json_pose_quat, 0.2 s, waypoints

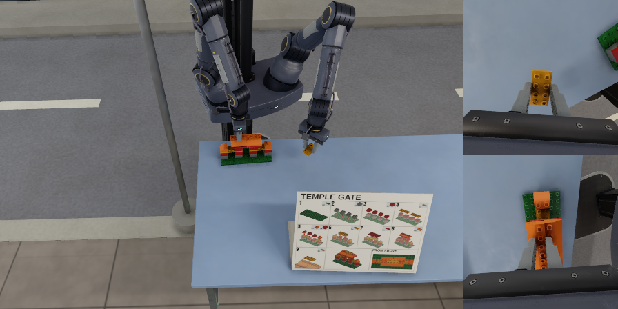R 318 -170 133, -1 0 -100, -96 28 0, 15. L 450 94 97, 0 0 -100, -86 -50 0, 31. Base. Camera 1223 -511 1185, -61 21 -77, 35 94 -2
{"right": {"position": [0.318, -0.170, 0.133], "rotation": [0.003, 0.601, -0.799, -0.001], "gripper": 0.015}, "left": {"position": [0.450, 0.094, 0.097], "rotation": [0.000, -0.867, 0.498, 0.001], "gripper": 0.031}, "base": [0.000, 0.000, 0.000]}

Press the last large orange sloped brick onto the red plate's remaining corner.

{"right": {"position": [0.321, -0.171, 0.138]}, "left": {"position": [0.450, 0.093, 0.097], "gripper": 0.001}}
